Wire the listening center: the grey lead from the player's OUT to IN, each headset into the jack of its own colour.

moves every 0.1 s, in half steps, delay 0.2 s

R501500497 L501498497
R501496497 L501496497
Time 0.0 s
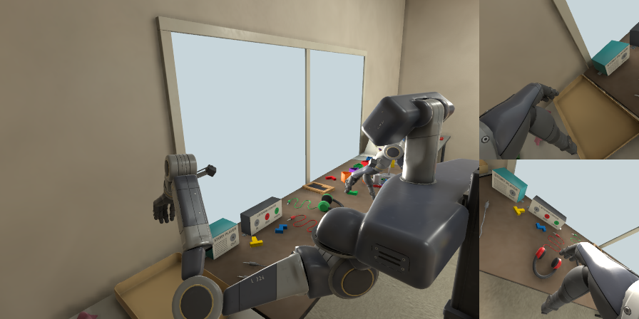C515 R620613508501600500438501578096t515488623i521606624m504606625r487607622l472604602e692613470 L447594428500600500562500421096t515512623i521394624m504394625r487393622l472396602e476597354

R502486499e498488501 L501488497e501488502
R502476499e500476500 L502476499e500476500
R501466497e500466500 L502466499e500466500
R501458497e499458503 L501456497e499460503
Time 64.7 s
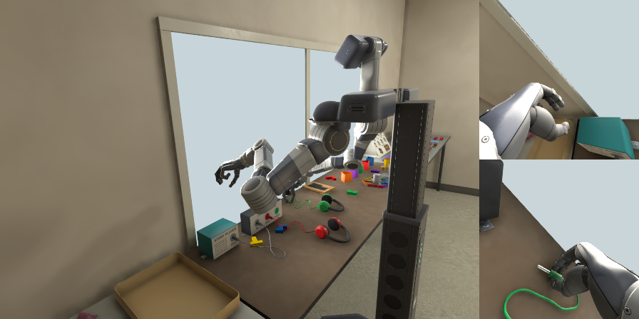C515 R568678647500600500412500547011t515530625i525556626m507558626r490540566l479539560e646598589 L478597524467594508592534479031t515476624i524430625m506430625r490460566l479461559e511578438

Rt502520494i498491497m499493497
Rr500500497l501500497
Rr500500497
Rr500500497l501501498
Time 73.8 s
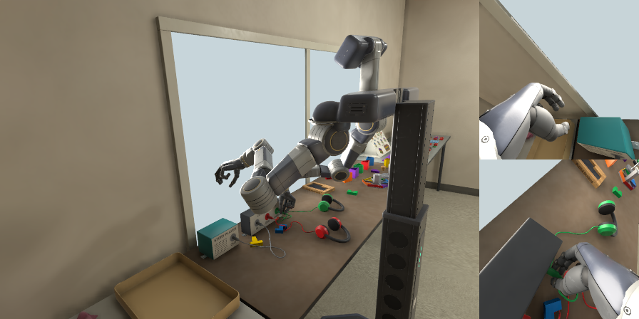C515 R549667586476594476567534566010t515533625i525559627m506557626r490540566l479539560e621606571 L478597524467594508592534479031t515476624i524430625m506430625r490460566l479461559e511578438

Rt505538482i496480492m499485491r500500497l501500497
Rt507547472i494474487m498479486
Rr500500497l501501497
Rm497479487r500500497
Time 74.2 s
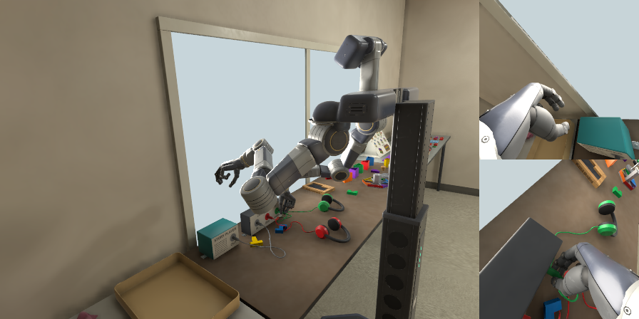C515 R549667586476594476567534566007t515535624i524558626m507556625r490540564l479539558e621606571 L478597524467594508592534479031t515476624i524430625m506430625r490460566l479461559e511578438

R501500502l500500498
R494498507i493474487m498478487r500500497l500500498
R485498510
R480496515t508545472r500501497l500501498
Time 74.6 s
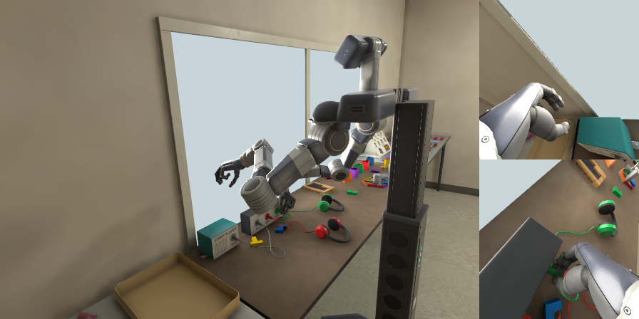C515 R549667586476594476567534566006t514536624i525558626m507555625r490540561l479540555e621606571 L478597524467594508592534479031t515476624i524430625m506430625r490460566l479461559e511578438

R477492518
R478490520
R479490523t509545473r500501499l500501498
R478492526
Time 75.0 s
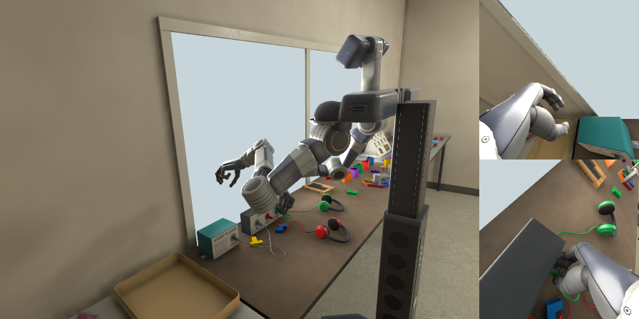C515 R548667587477594475568534565005t512536624i525558626m506556625r490541558l478541553e618604572 L479597523467594508592534479031t515476624i524430625m506430625r490460566l479461559e511578438

R477494529
R473496530i493474487m499477486r500501499
R469498530
R468496532
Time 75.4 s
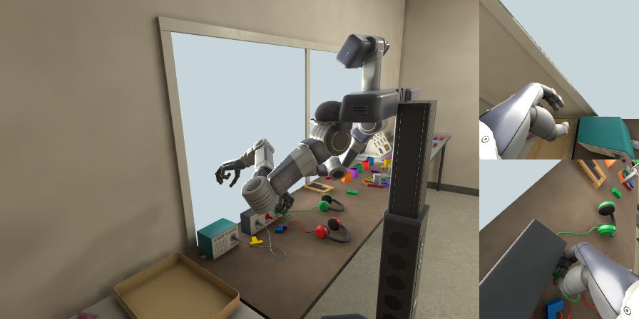C515 R548668587478594474568534565005t511536624i525557626m505556625r490542557l478541551e617604573 L479597523467594508592534479031t515476624i524430625m506430625r490460566l479461559e511578438

R467494535
hold
hold
R471492525
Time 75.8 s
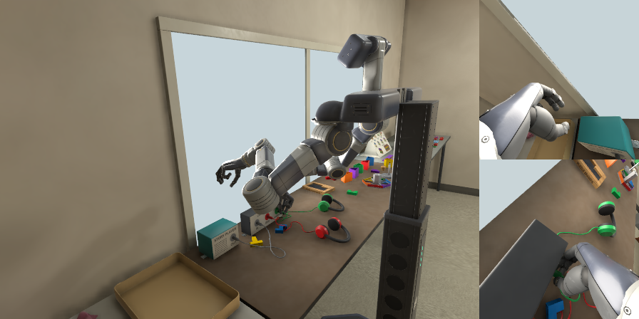C515 R548668587479594474569534565005t510536623i524557626m505556626r490543556l478541551e616603573 L479596522467594508591534479031t515476624i524430625m506430625r490460566l479461559e511578438

R476490516e501496508
R477488518
R487492516
R492492516
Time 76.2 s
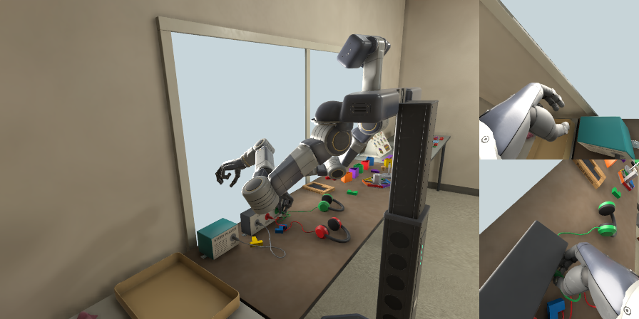C515 R546667588477594475568534565006t512537624i525558626m506556626r490543556l478541551e616603573 L479597523467594508592534479031t515476624i524430625m506430625r490460566l479461559e511578438

R490494519
R489498520
R486500519
R482500518
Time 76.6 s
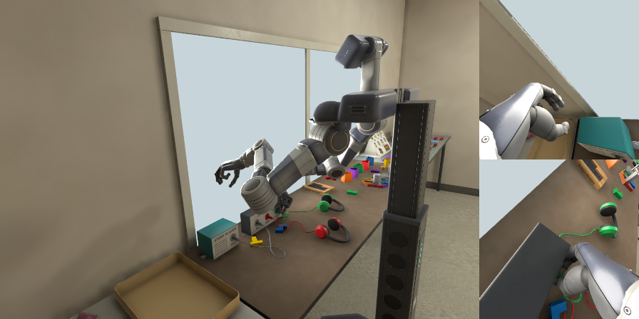C515 R546667589477594475568534565006t512536624i525558626m506556626r490543556l478541551e616603574 L478597523467594508592534479031t515476624i524430625m506430625r490460566l479461559e511578438

R479500517
R477496518
R477492518
R479492522
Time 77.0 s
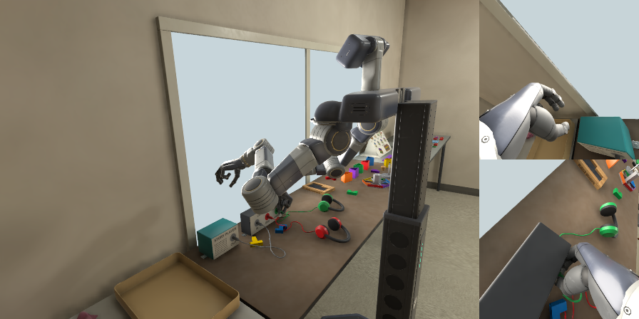C515 R546668589477594475568534565005t511537623i525558626m506556626r490543556l478541551e615602574 L479597523467594508592534479031t515476624i524430625m506430625r490460566l479461559e511578438

R481494523
hold
R481494523
hold
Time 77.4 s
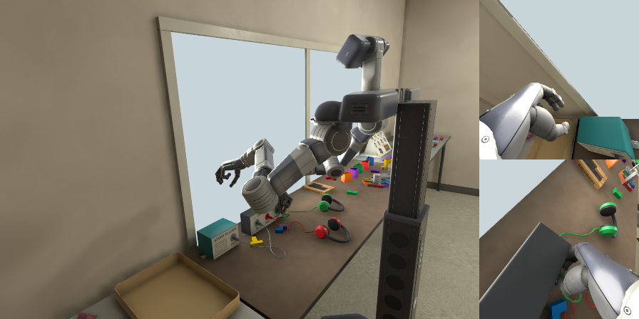C515 R546667589478594474568534565005t511537623i525558626m506556626r490543556l478541551e615602574 L479597523467594508592534479031t515476624i524430625m506430625r490460566l479461559e511578438

hold
R491496515
R501496508
R507496501
R511498495
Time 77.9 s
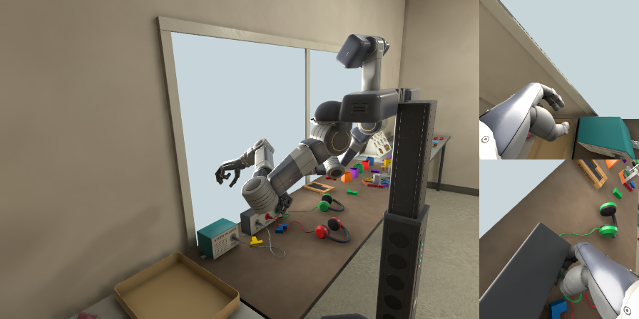C515 R546667589477594475568534565005t512537624i525558626m506556626r490543556l478541551e616603574 L479597523467594508592534479031t515476624i524430625m506430625r490460566l479461559e511578438

hold
hold
Rt508544474i493474488
Rt506531485i496484493m499488492r500500502l500499501
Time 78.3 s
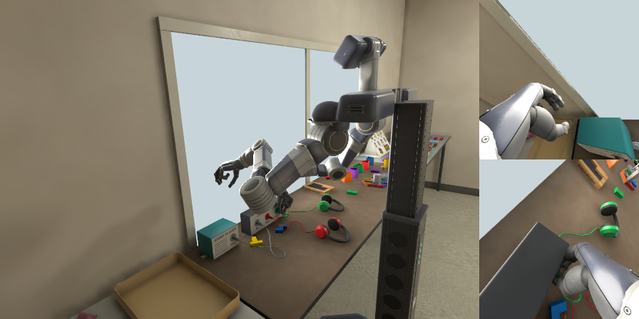C515 R546667588475594476567534566006t513536624i525558626m506556626r490543556l478541551e619605573 L478597524467594508592534479031t515476624i524430625m506430625r490460566l479461559e511578438

Rt502500499i499506499m500511499r500499503l501498505
Rt501475501i499522500m500522500r500498508l501497506
Rt501470501i499523499m500528500r500499505l501499506
Rt500474500i498520499m500519500l500500504
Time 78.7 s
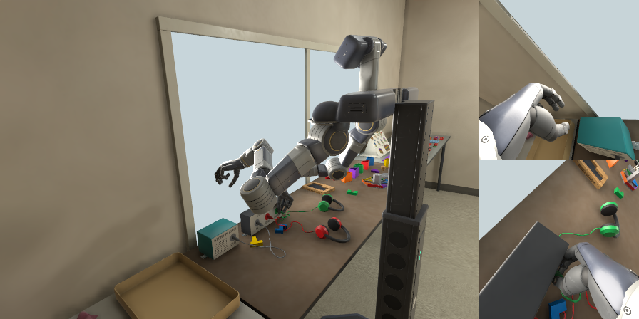C515 R546667588475594476567535566008t514536624i526560626m507558625r490542558l478540552e619605573 L478597524467594508592534479031t515476624i524430625m506430625r490460566l479461559e511578438

Rt500491499i499508499m500508500r500500502
hold
Rt500502500r500500502
Rr500500502
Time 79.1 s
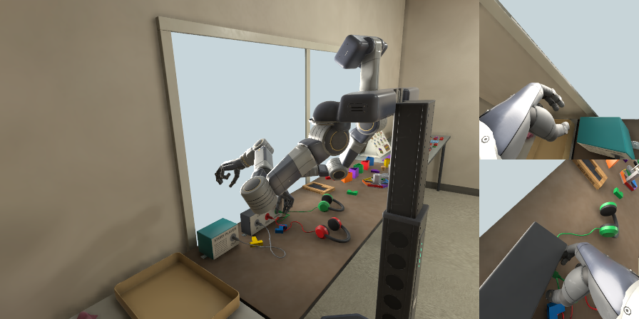C515 R548667588475594476567534566062t515507624i524585625m507585625r490541563l478539559e619605573 L478597524467594508592534479031t515476624i524430625m506430625r490460566l479461559e511578438

hold
R503498501
R503496501
R510482503
R520462501
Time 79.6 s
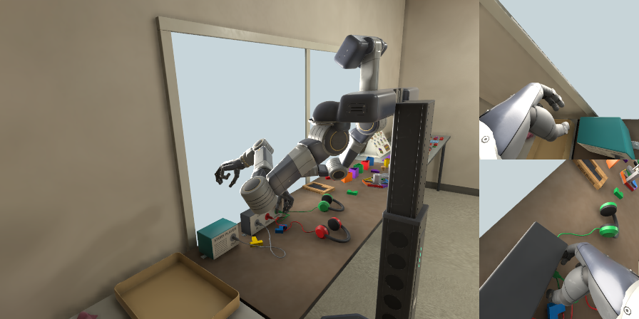C515 R547667588476594476567534566060t515509624i524585625m507585625r490541566l478539559e619605573 L478597524467594508592534479031t515476624i524430625m506430625r490460566l479461559e511578438

R534444493501494497500
R544436482505488496500
R552444464507482495500e538514493
R553456450508476493500
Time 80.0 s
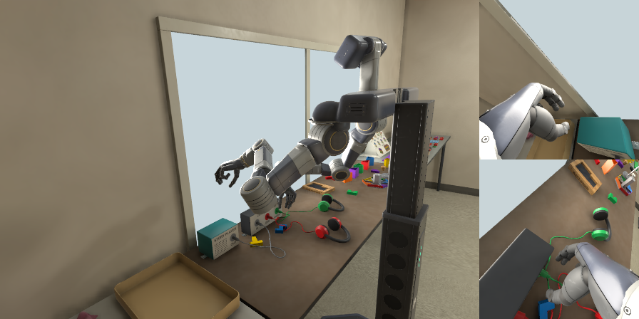C515 R552658588477594476565533568060t515509624i524585625m507585625r490541566l478539559e623606573 L478597524467594508592534479031t515476624i524430625m506430625r490460566l479461559e511578438

R543472457506480493500
R530482468505486496500
R524484475505488496500
R521484477503490497500e511498506
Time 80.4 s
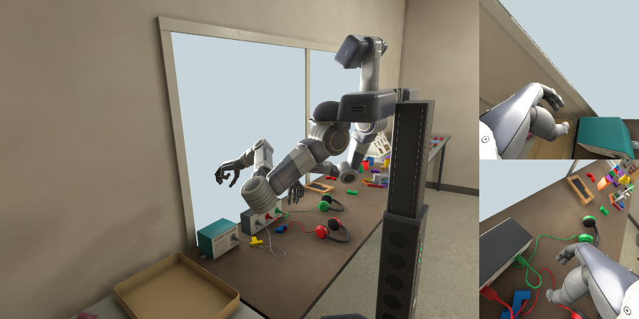C515 R563649579484596478555527579060t515509624i524585625m507585625r490541566l478539559e631609570 L478597524467594508592534479031t515476624i524430625m506430625r490460566l479461559e511578438

R518484475504488498500e507474555
R525480472506486498500e503444602
R537480470505486496500e496428607
R539480469504486494500e488434583
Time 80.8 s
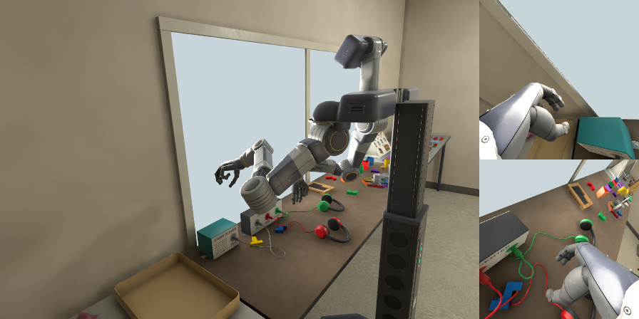C515 R568645573488598482547522586060t515509624i524585625m507585625r490541566l478539559e634605580 L478597524467594508592534479031t515476624i524430625m506430625r490460566l479461559e511578438

R530482473505488496500e484450552
R520488481503492497500e485466532
R511494489
hold
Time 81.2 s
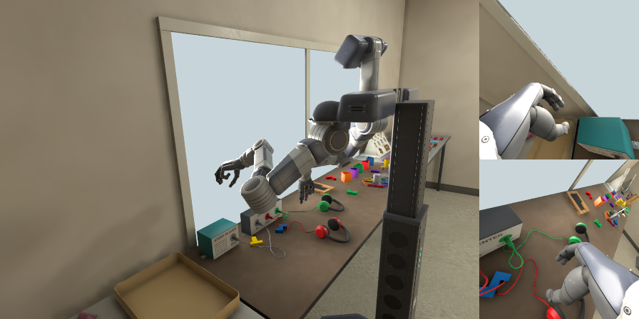C515 R574642568492598484540517590060t515509624i524585625m507585625r490541566l478539559e632595591 L478597524467594508592534479031t515476624i524430625m506430625r490460566l479461559e511578438

R502498499500498500500
hold
hold
hold
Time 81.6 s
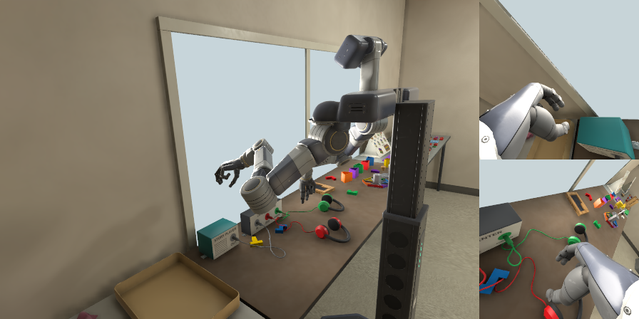C515 R575642567493599484539517590060t515509624i524585625m507585625r490541566l478539559e631593593 L478597524467594508592534479031t515476624i524430625m506430625r490460566l479461559e511578438

hold
hold
hold
R502500499
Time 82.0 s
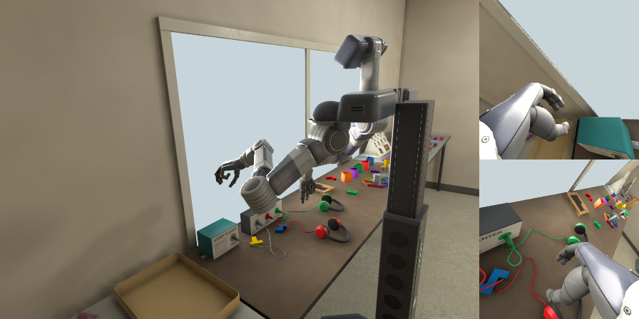C515 R575642567493599484539517590060t515509624i524585625m507585625r490541566l478539559e631593593 L478597524467594508592534479031t515476624i524430625m506430625r490460566l479461559e511578438

hold
hold
hold
hold
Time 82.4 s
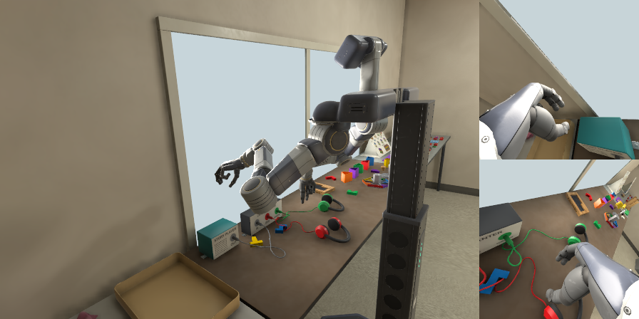C515 R575642567493599484539517590060t515509624i524585625m507585625r490541566l478539559e631593593 L478597524467594508592534479031t515476624i524430625m506430625r490460566l479461559e511578438

done
